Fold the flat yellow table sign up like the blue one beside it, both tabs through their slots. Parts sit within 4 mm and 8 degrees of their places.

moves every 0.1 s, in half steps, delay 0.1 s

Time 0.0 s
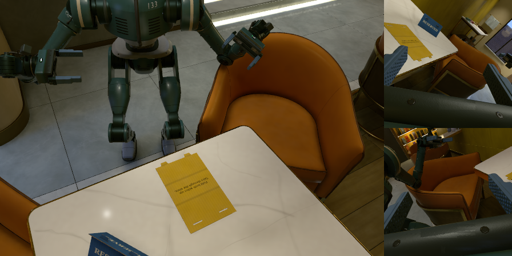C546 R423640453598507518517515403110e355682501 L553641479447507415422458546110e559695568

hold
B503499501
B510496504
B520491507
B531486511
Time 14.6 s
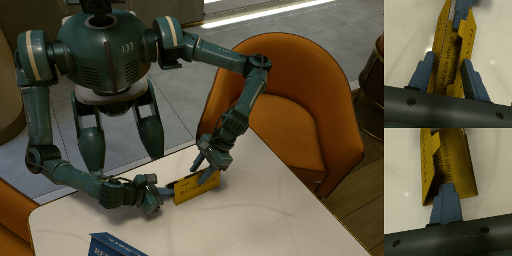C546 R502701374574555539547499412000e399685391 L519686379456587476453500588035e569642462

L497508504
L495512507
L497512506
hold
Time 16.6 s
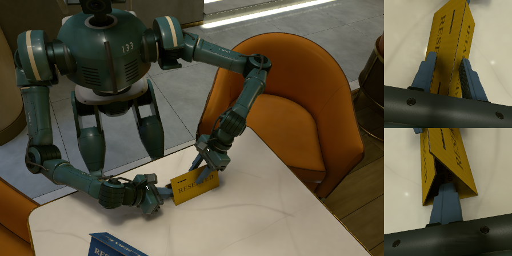C546 R502701374574555539547499412000e399685391 L517689381456587476452500588034e570643464

L498510502
L500508502
L500508502
L500508502
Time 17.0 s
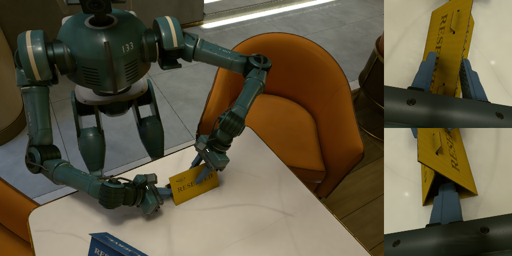C546 R502701374574555539547499412000e399685391 L517690381456587476452500588034e570643464

hold
R500502498500500500500 L500502498
hold
hold
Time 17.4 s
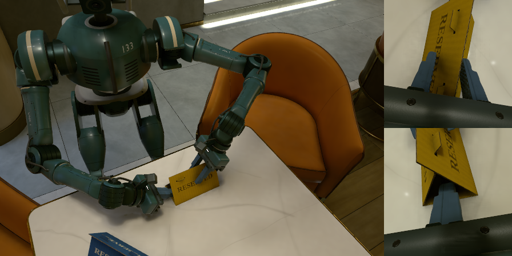C546 R502701374574555539547499412000e398685391 L517691382456587476452501588034e570644464

hold
hold
hold
R500500500 L500500500500500500512
R498496500 L500498500500500500540
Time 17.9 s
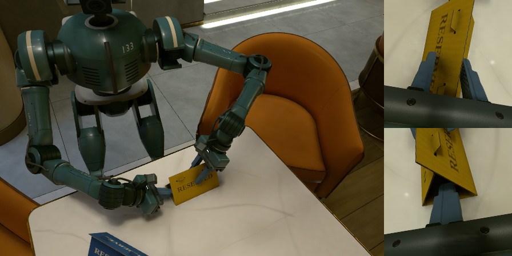C546 R502701374574555539547499412000e398685391 L517691381456587476453500588034e570644464

R487488494 L500486500500500500540
R474476486 L500472500500500500540
R461464480 L502454500500500500540
R453452476500500502540 L502440502500500500540
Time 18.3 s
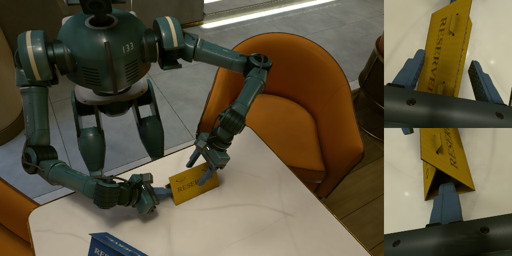C546 R498698372574555538547499412000e396684390 L517687382456587476453500588067e570643464

R450434482494500511540 L501426508500500500538
R450416494488500522540 L500416512
R454404507485500528540 L501412518
R459404516485500530540 L502416525
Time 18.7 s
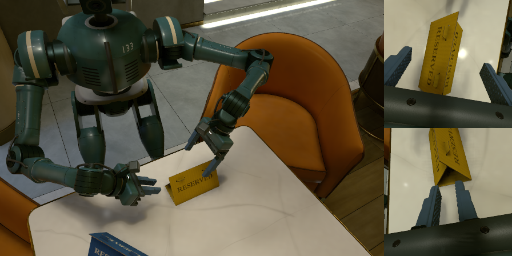C546 R488683369568565535547499412026e390677384 L517671383456587476452500588103e570638464

R466410521485498528540e509436467 L504428529
R470420522486498524540 L505440531
R477438517489500519540 L504456529
R484456514494500513540 L502470525
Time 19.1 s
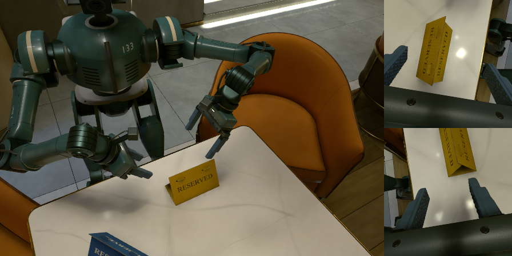C546 R481665373554580527547498412062e391664377 L518656390456587476452500588110e571633467

R493478509497500508540 L502486514
R499492504500500502534
hold
hold
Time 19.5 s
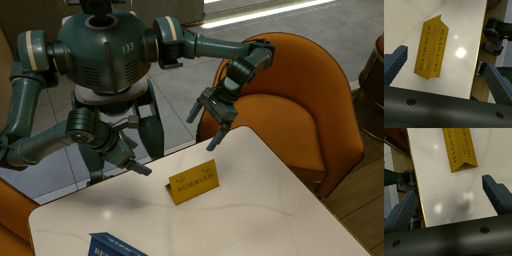C546 R479660374550583525547498412098e392658375 L518653392456587476452500588110e572632470

hold
hold
L498500500
hold
hold
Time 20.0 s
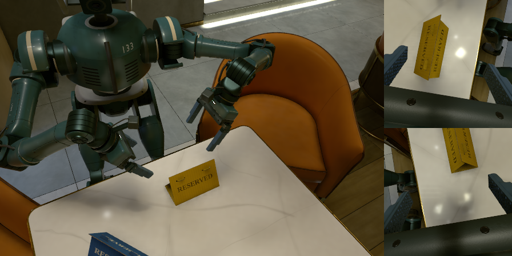C546 R479660374551582526547499412110e392658375 L518653392456587476452500588110e572632469

hold
hold
hold
hold
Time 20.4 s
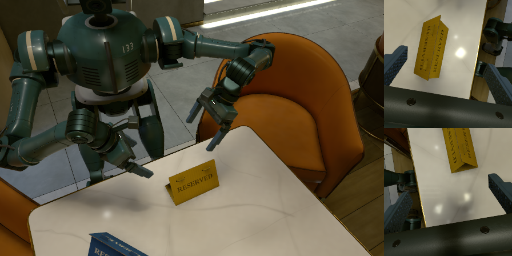C546 R479660374551582526547499412110e392658375 L518653392456587476453500588110e572632469

hold
hold
hold
hold
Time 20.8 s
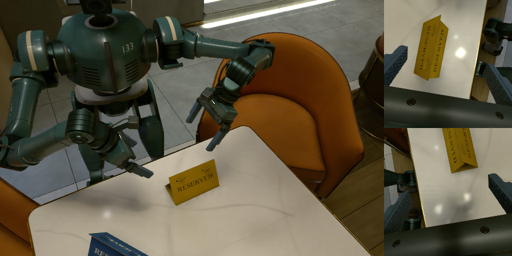C546 R479660374551582526547499412110e392658375 L518653392456587476453500588110e572632469

done
